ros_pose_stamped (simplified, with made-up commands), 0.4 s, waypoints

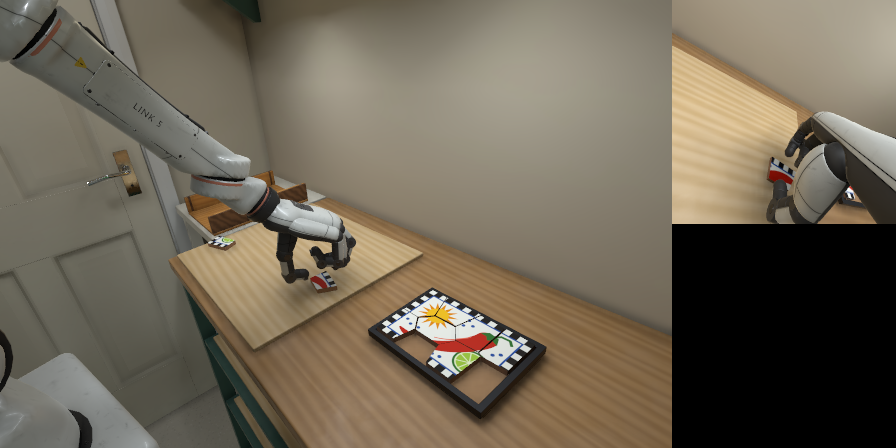R 574 -36 32, 2 -3 -100, 85 -53 3, 27, tips 23 32 155, 24 100 157, 9 62 105, -14 57 93, -30 55 85. Base. Camera 114 -495 455, 68 59 -44, 61 -78 -11
pose: {position: {x: 0.5743, y: -0.0356, z: 0.0316}, orientation: {x: 0.875, y: 0.484, z: 0.004, w: 0.017}}
gripper: {position: 0.0274}
thumb: {thumb_x: 0.0228, thumb_y: 0.0323, thumb_z: 0.1551}
index: {index_x: 0.0239, index_y: 0.1000, index_z: 0.1567}
middle: {middle_x: 0.0091, middle_y: 0.0622, middle_z: 0.1049}
ring: {ring_x: -0.0139, ring_y: 0.0571, ring_z: 0.0935}
little: {little_x: -0.0301, little_y: 0.0554, little_z: 0.0846}
base: {forward: 0.0000, left: 0.0000, turn_left: 0.000}

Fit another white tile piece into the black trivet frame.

pose: {position: {x: 0.5737, y: -0.0378, z: 0.0169}, orientation: {x: 0.872, y: 0.488, z: 0.011, w: 0.017}}
gripper: {position: 0.0275}
thumb: {thumb_x: 0.0228, thumb_y: 0.0325, thumb_z: 0.1551}
index: {index_x: 0.0239, index_y: 0.0995, index_z: 0.1566}
middle: {middle_x: 0.0091, middle_y: 0.0623, middle_z: 0.1047}
little: {little_x: -0.0298, little_y: 0.0556, little_z: 0.0842}
base: {forward: -0.0001, left: -0.0001, turn_left: 0.000}
